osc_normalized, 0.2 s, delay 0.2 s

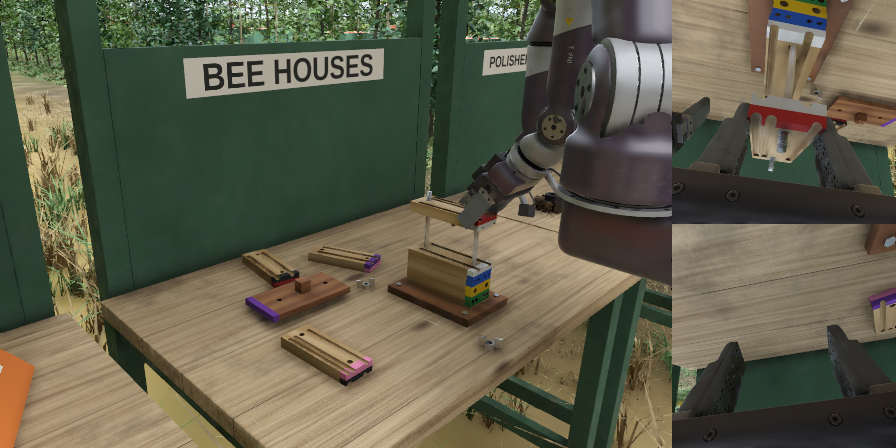R 506 -190 114, 64 1 -77, -1 100 0, 76. L 368 -22 185, 60 0 -80, 0 100 0, 57. Base. Camera -160 808 514, 69 -64 -34, -68 -73 0

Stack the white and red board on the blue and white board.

[0.003, -0.001, -0.002, 0.000, 0.000, 0.000, -0.62, 0.006, -0.005, -0.190, -0.006, 0.005, 0.004, -0.01, 0.000, 0.000, 0.000]
